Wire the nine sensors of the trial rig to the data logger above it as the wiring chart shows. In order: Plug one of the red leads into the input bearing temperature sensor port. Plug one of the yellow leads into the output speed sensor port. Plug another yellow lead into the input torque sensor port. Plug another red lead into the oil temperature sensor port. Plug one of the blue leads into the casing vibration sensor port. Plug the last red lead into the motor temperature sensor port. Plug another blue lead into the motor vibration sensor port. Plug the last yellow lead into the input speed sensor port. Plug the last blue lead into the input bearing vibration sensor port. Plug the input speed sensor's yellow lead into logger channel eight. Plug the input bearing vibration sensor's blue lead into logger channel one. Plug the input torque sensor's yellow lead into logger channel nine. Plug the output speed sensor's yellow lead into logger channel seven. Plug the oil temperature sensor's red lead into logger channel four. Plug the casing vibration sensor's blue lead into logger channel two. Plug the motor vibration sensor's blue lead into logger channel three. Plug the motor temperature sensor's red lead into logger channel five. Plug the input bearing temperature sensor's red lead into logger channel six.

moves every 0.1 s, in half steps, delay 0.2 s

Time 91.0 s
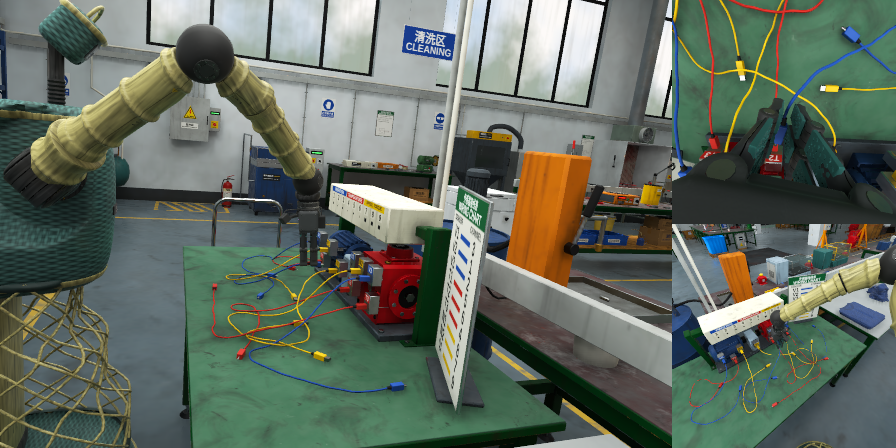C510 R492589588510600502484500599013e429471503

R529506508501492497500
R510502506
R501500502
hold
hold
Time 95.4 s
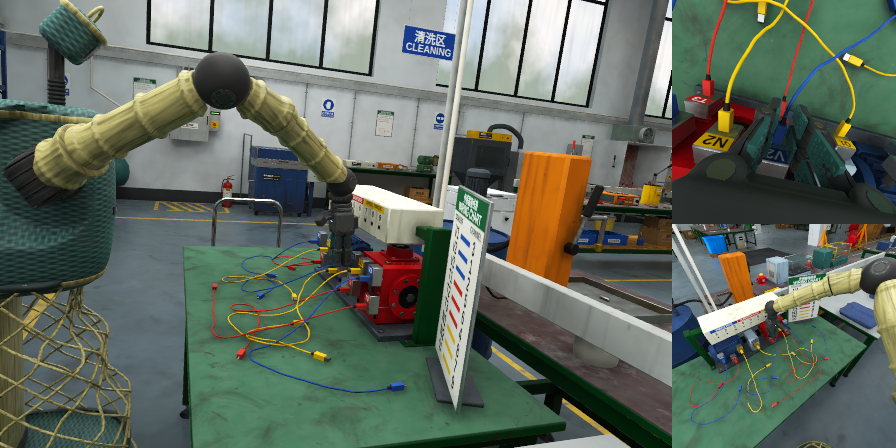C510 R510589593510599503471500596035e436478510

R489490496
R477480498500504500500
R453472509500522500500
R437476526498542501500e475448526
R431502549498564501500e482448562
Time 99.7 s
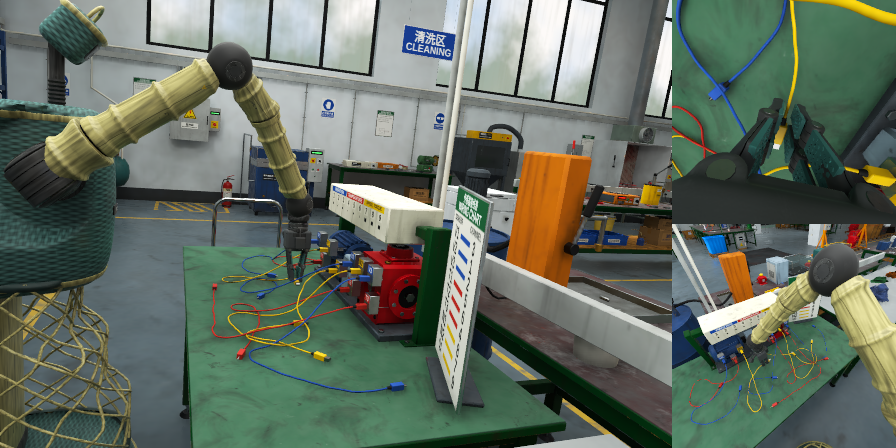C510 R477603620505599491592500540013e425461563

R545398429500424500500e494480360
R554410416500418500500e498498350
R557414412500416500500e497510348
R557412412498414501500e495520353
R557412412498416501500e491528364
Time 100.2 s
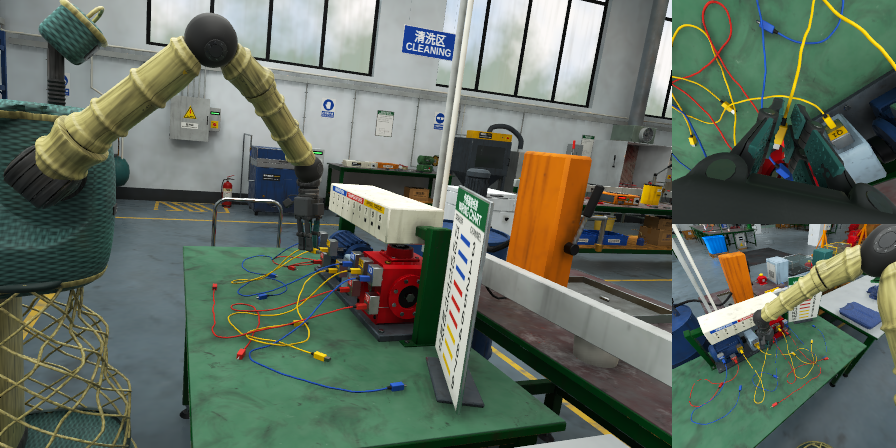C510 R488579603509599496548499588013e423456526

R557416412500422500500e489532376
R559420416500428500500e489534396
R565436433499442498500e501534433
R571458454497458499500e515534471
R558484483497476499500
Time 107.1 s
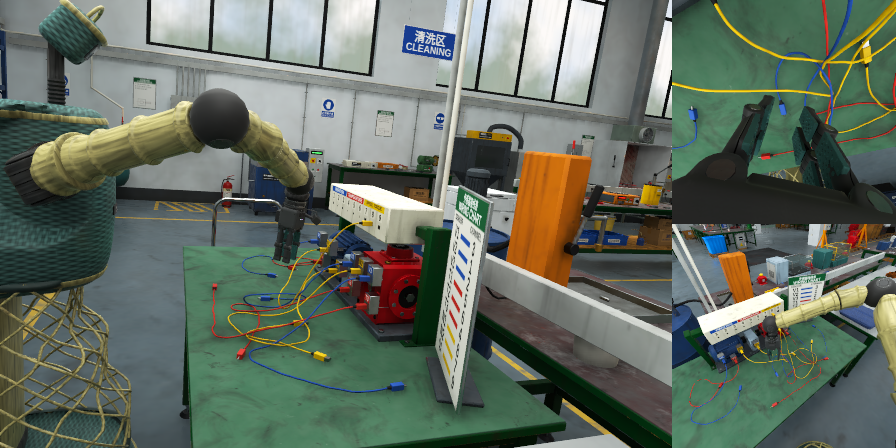C510 R464600606490599501492500400036e442502496

R493588504502470499500e520548517
R497560499500488500500e513536509
R500532500e506518504
R501512502e502502504
hold
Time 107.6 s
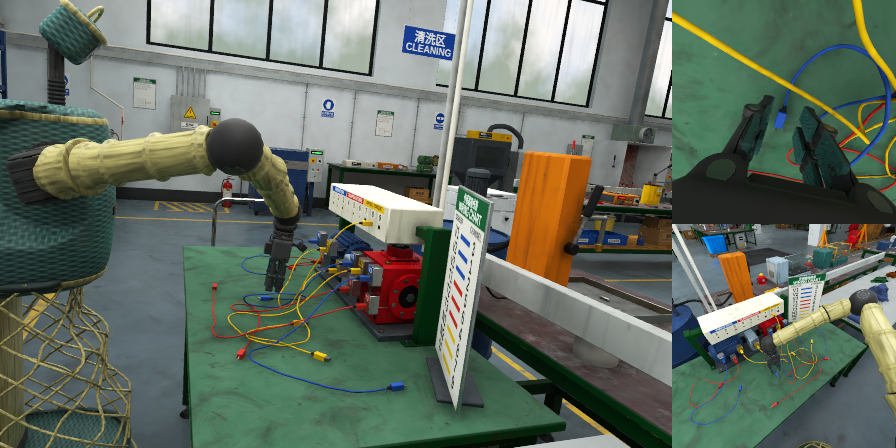C510 R462620607489599498520500402036e447512502

hold
hold
R498502501
R498506501
R498510501
R500510500500502500500
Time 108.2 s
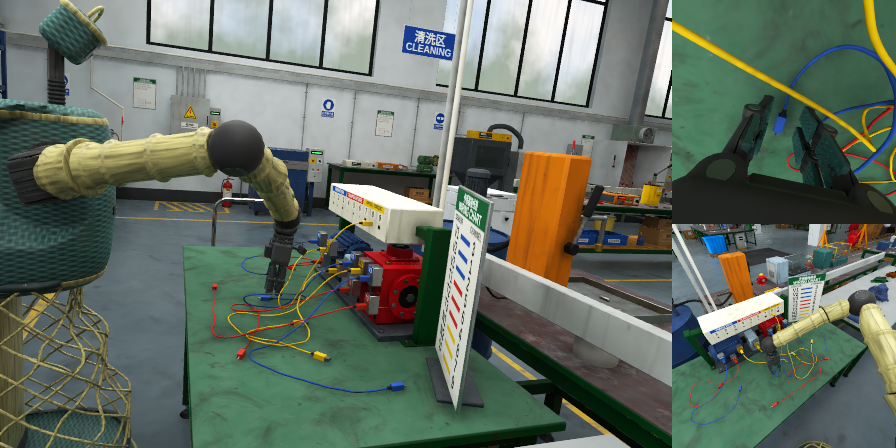C510 R461621607490599498519500402036e447512502

R498510501
R498510501
R498512501
R500512500
R500510500
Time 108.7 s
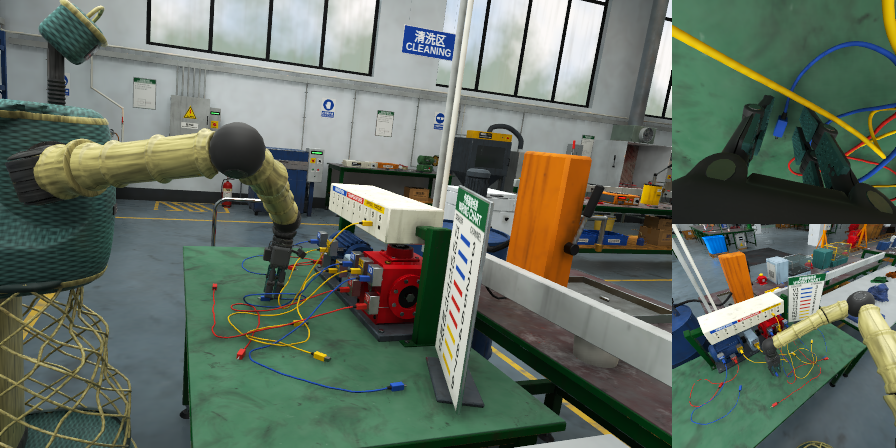C510 R461624607490599498519500402036e447513503

R500510500500502500500
R498508501
R498504501
hold
hold
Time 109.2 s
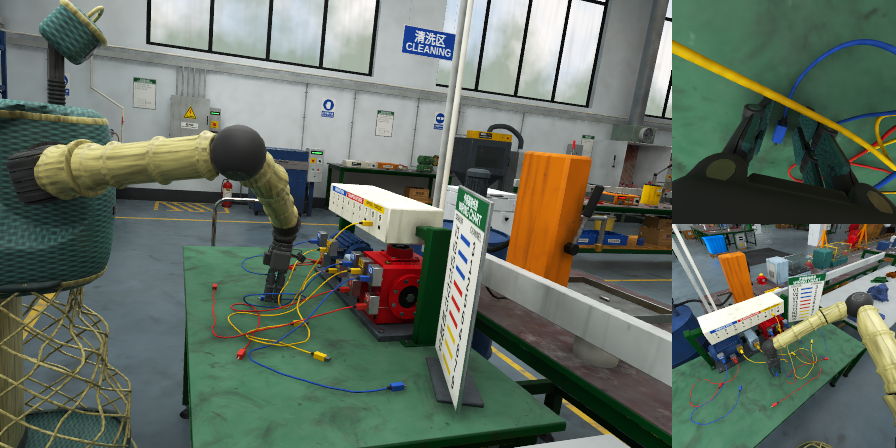C510 R461627607490599498518500402036e448514504

R500500500500500500464
hold
hold
hold
hold
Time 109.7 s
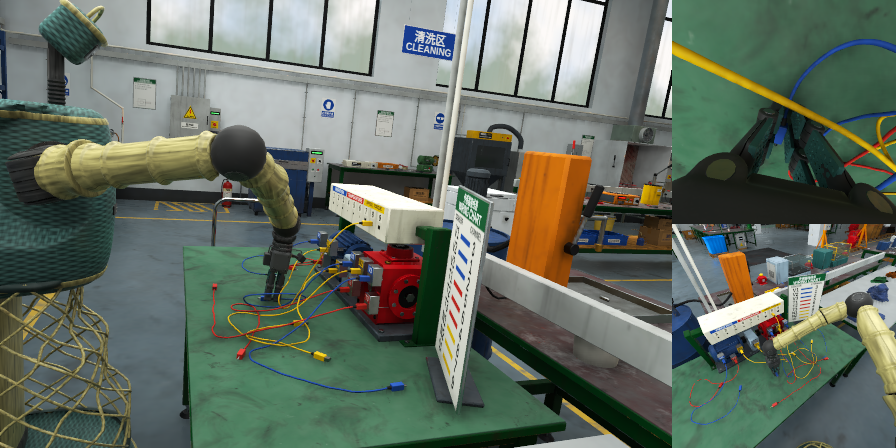C510 R461627607490599498518500402013e448514504

hold
R500486500e497500490
R500466500
R500436500
R501412506500506500500e485458487
R506396526500536500500e486450498
R513396545498568501500e489444519
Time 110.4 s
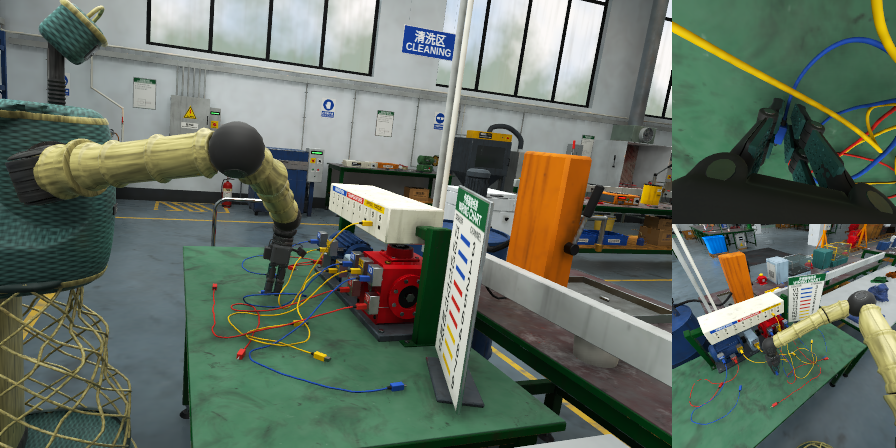C510 R461614608490599499516500401013e445509501

R520410559499584503500e493444535
R521428565501590502500e495448545
R520440564500592500500e493448546
R518444560500590500500e492448546
R517446558500590500500e488448548
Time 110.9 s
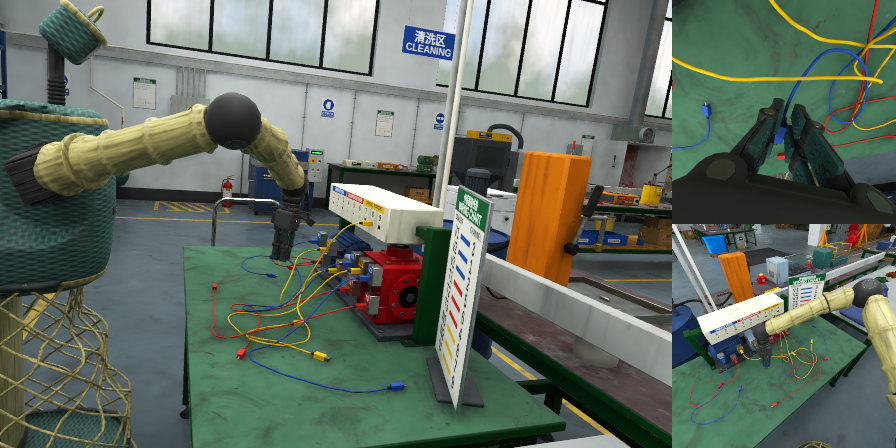C510 R466592623491599506443500417013e443494510

R516448557500592500500e484444550
R517448554500592500500e482440553
R517448554500592500500e477438558
R517448554498592501500e473438564
R516448555498590501500e470438570
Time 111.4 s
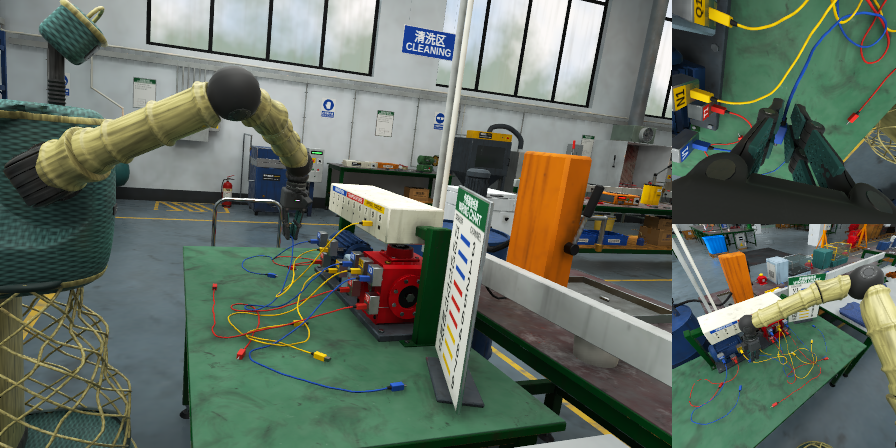C510 R471577638498599511401500489013e438478524

R516446557500590500500e466436577
R517444558500592500500e463438583
R522440563500592500500e460444591
R528442566499590498500e459456598
R540452567497580499500e469476600
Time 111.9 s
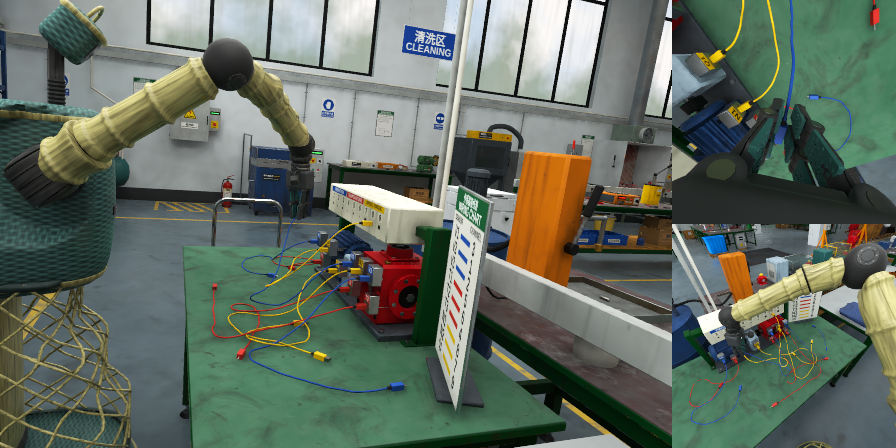C510 R475564651506599509422499562013e429462545

R549466559500566500500
R545486538500540500500
R533502517502518499500
R516506506
R504502500
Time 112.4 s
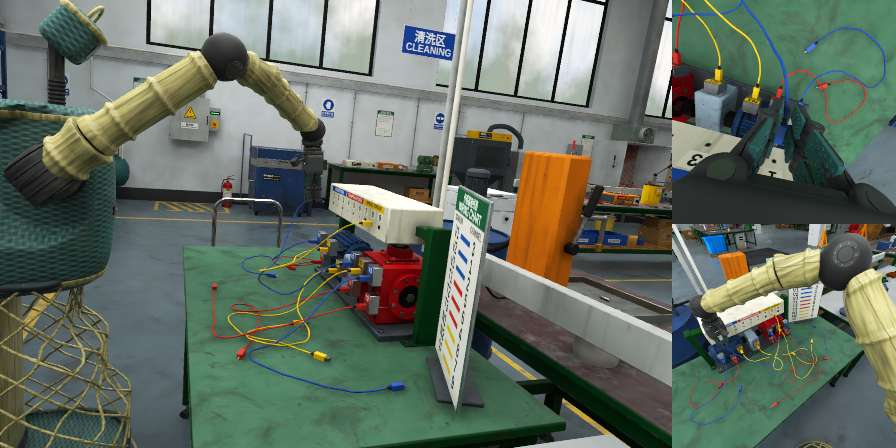C510 R486555666509600503470500595013e425461565

hold
hold
hold
hold
hold
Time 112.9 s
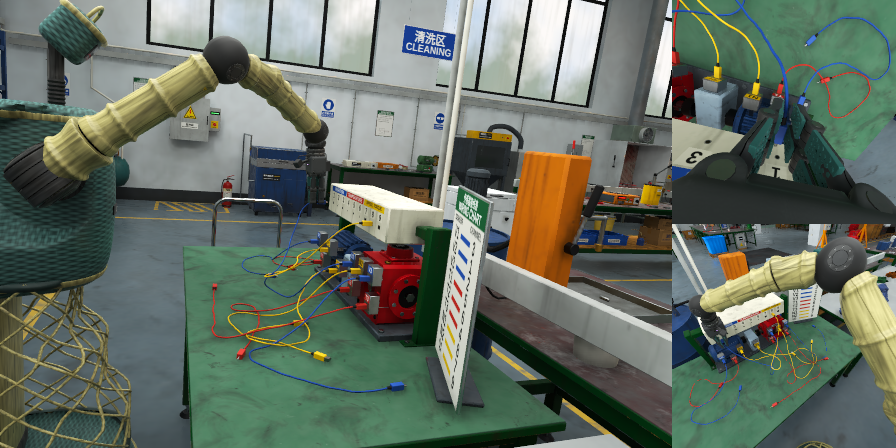C510 R487556666510599504470499595013e425461565

R502500504
R505500506
R509500509
R509500509
R508500507
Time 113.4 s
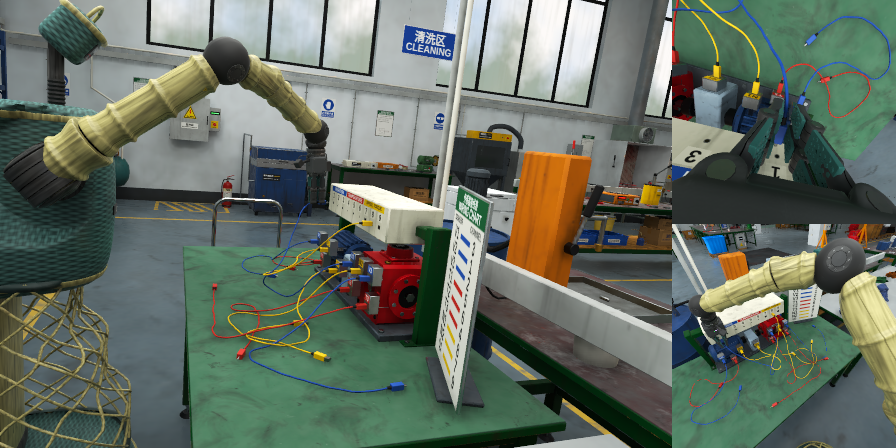C510 R488556667510599504470499595013e425462566

R508502507497500499500
R508502507
R507500510
R506500508
R509500505
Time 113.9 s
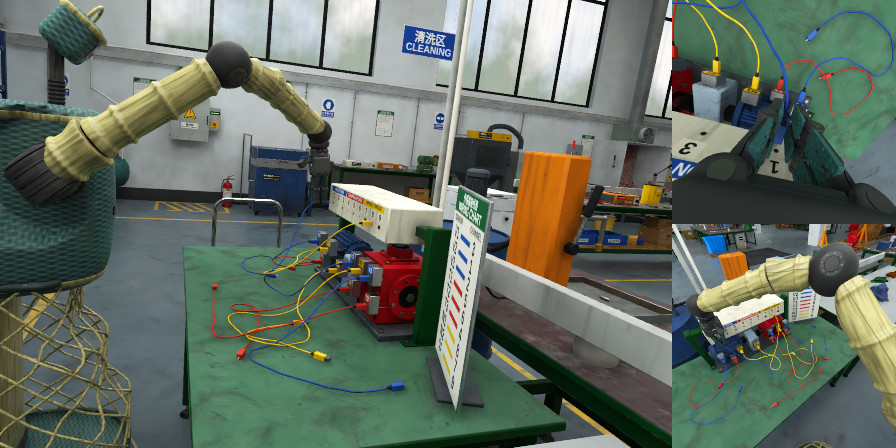C510 R490556669510599503470500595013e426464570

R511498504
R511498504
R511500504
R513500505e509512500
R515500504e509512500
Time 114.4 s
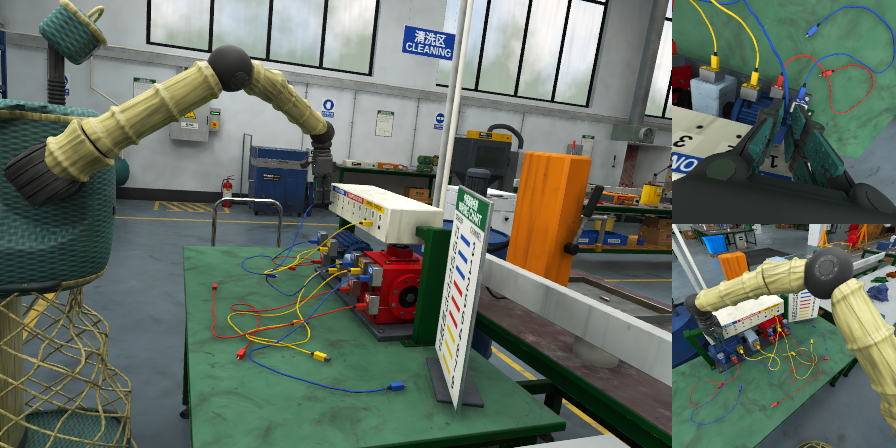C510 R492556671509600503470500595013e427466571

R518500505
R518500505
hold
hold
R503500501501500497500
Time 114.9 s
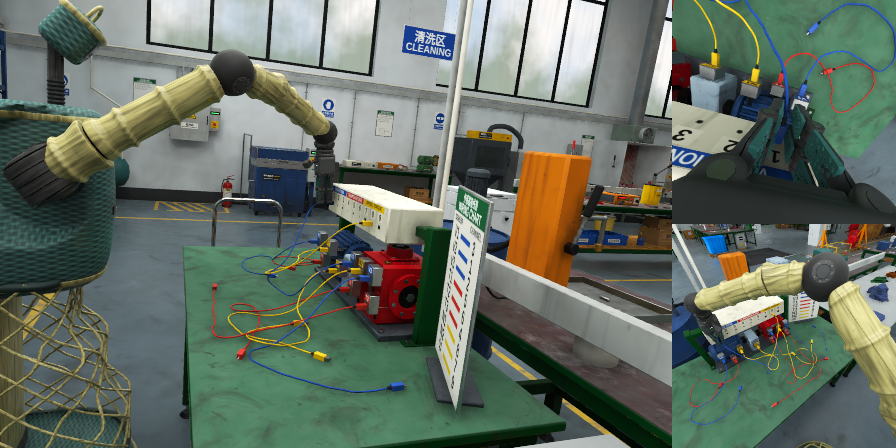C510 R494556671508600502470500595013e428468572

R497498499500500500500
hold
hold
hold
hold
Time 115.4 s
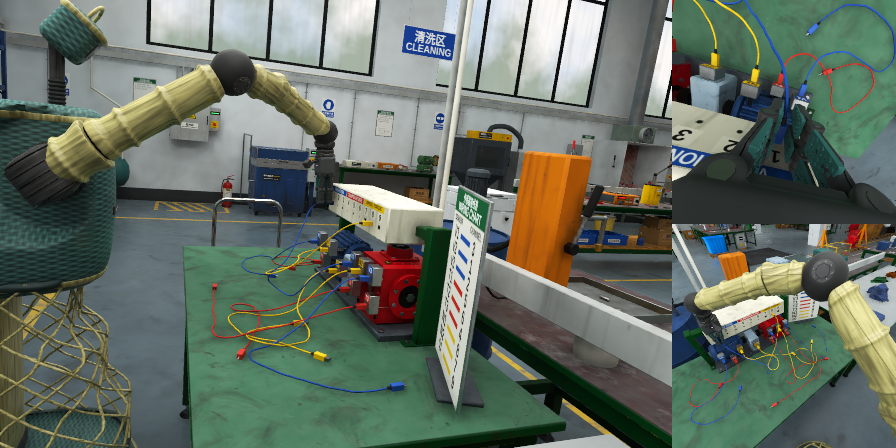C510 R494556671508600502470500595013e428467572

R497498499500500500523
hold
hold
hold
hold
hold
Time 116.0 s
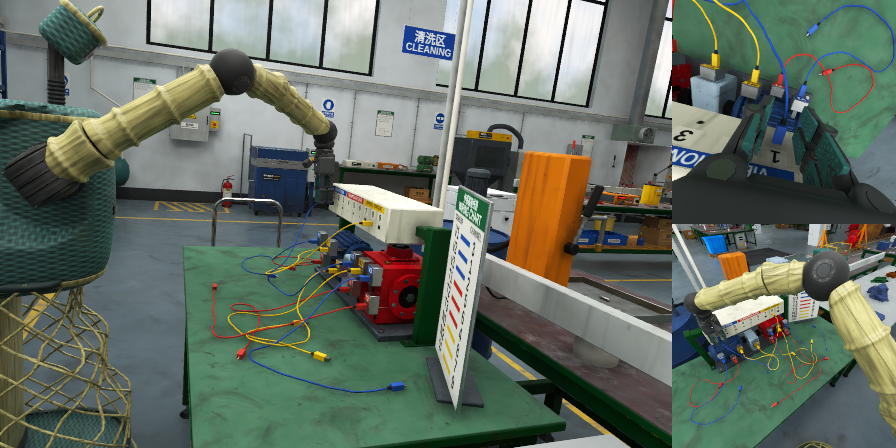C510 R494556671508600502470500595036e428467571

R495494498500500500488
R488484497
R475474481
R462470454
R461484425e483456424
R469514400500498500500e491468409
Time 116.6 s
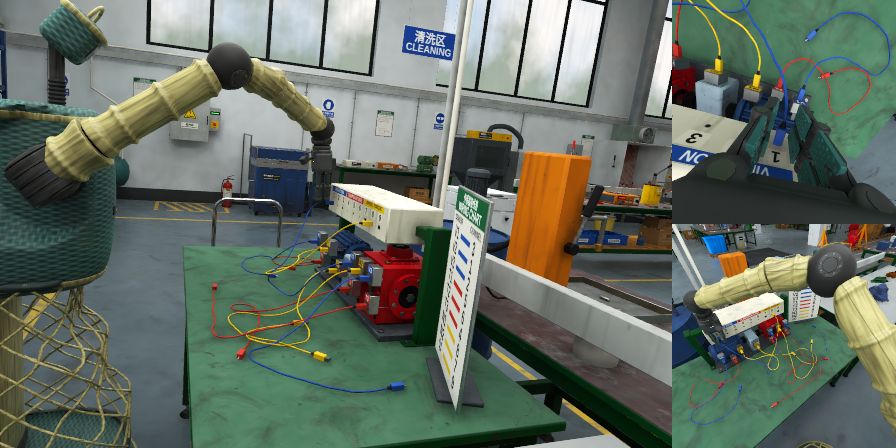C510 R488551664509600502470500595024e425461566

R480542385e496478402
R485552383e497486403
R486552384e497492408
R486552384498498501500e496498409
R488552384e494500410
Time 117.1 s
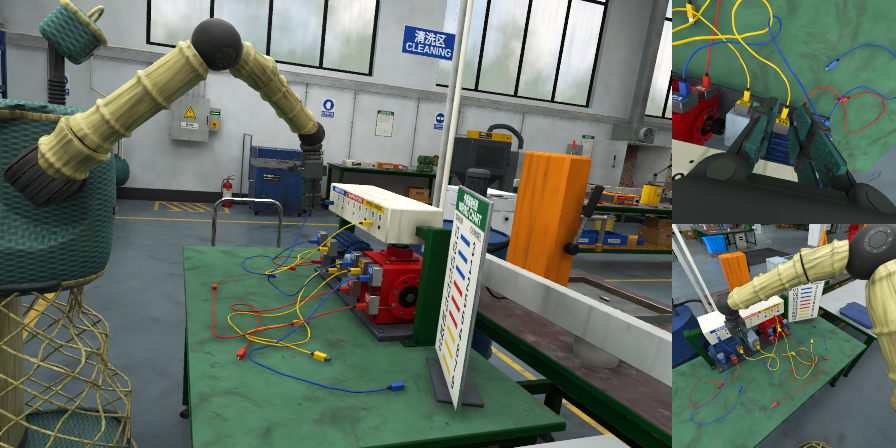C510 R483561637509600503469500595024e423455540

R486552384500498500500e492502410
R484552385500498500500e491504413
R484552385e488508417
R488552384498498501500e486510418
R488552384e486514416
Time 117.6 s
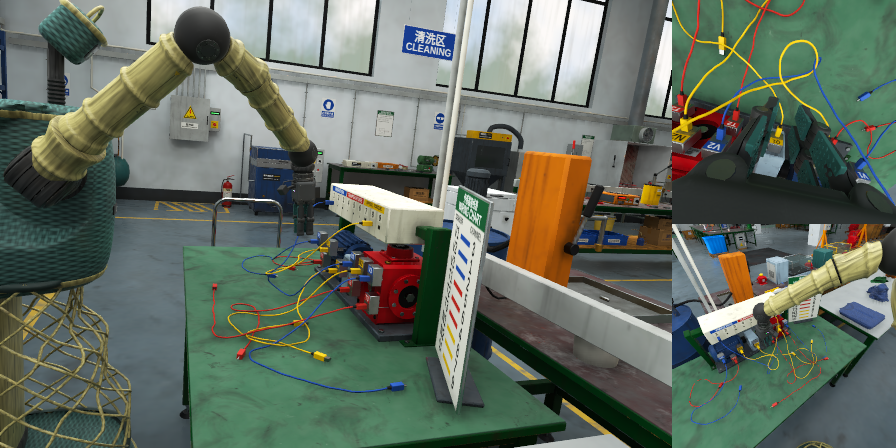C510 R480575605509600503467500594024e421456516

R486552384500498500500e484516417
R484552385e482518418
R485554387499498498500e481522420
R488556388e480526423
R488570403e492530442
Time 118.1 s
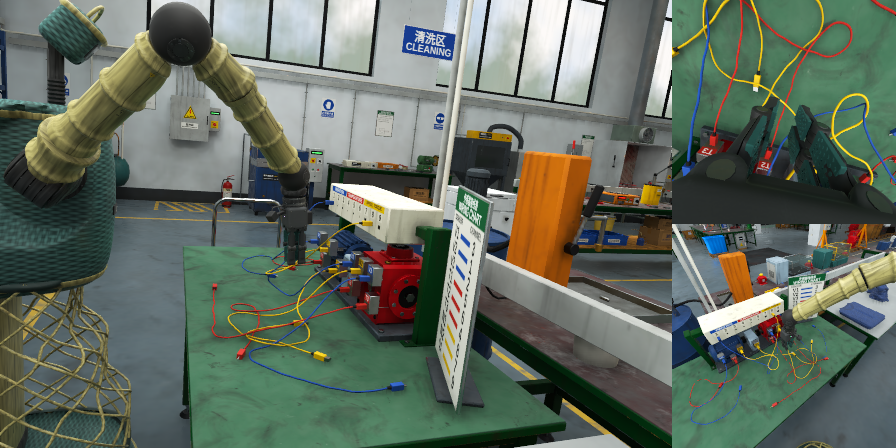C510 R476590573510599504465499594024e417461492

R492592433e517536476
R494606465e538540510
R498604487e546538531
R497582499e541532533
R498552501500498500500
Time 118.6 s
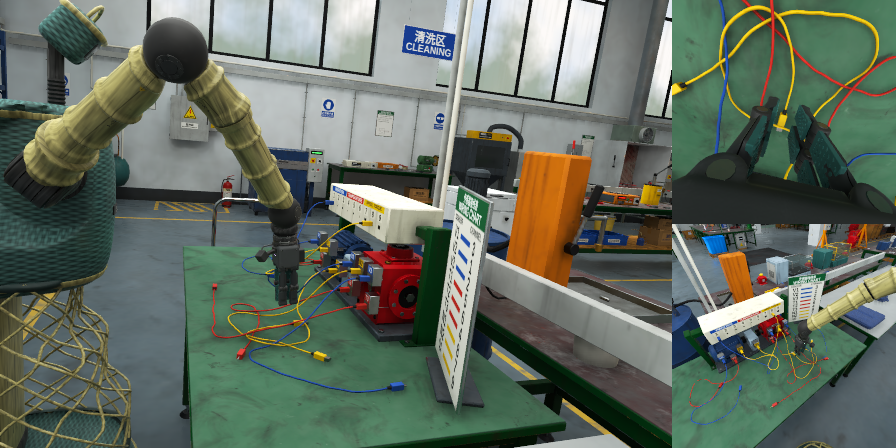C510 R475617557509600504465500594024e422471487

R506526504
R518508509
R526500512
R526500512
R519500506
